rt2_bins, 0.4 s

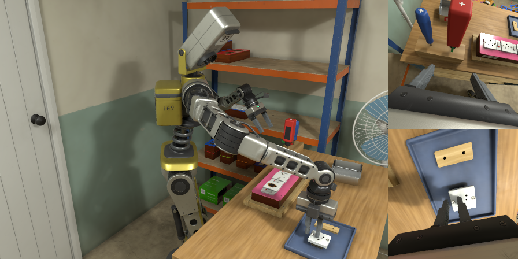R 382 -554 44, 0 0 -100, 77 -64 0, 20. L 397 71 163, 46 -42 -79, -68 -74 0, 86. Base. Camera -46 -1368 715, 6 93 -36, 100 -7 -1

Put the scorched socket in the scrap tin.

0 127 133 147 131 126 128 183 128 128 128 128 128 128 56 128 128 128
